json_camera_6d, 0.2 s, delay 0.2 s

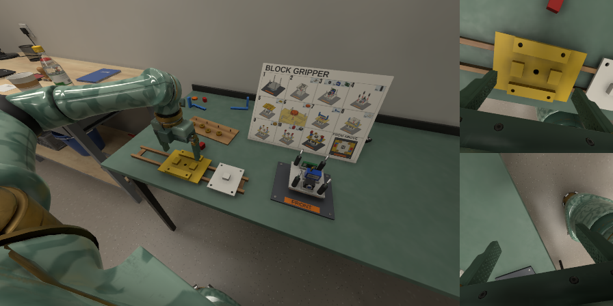R 438 178 171, 0 69 72, -52 62 -59, 110. L -160 -4 507, 0 70 71, 94 25 -25, 110. Base. Head 29 46. Camera 445, 0 -70 -72
{"right": {"position": [0.438, 0.178, 0.171], "rotation": [0.853, 0.375, -0.362, -0.521, 0.616, -0.590], "gripper": 0.110}, "left": {"position": [-0.160, -0.004, 0.507], "rotation": [0.354, -0.668, 0.655, 0.935, 0.252, -0.250], "gripper": 0.110}, "base": [0.000, 0.000, 0.000], "head": [0.499, 0.799]}

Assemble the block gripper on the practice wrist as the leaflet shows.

{"right": {"position": [0.438, 0.178, 0.171], "rotation": [0.853, 0.375, -0.362, -0.521, 0.616, -0.590], "gripper": 0.110}, "left": {"position": [-0.160, 0.028, 0.539], "rotation": [0.353, -0.672, 0.651, 0.935, 0.253, -0.247], "gripper": 0.110}, "base": [0.000, 0.000, 0.000], "head": [0.498, 0.800]}
